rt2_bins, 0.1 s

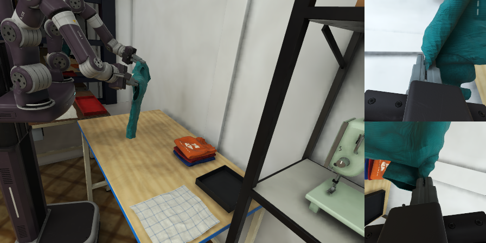R 449 -170 456, 69 61 -39, 8 47 88, 2. L 509 166 485, 78 -54 -32, -26 19 -95, 6. Base. Camera 409 -1117 711, 26 87 -41, 97 -24 11

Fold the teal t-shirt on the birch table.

0 129 129 122 128 130 124 254 141 125 125 128 128 128 246 128 128 128
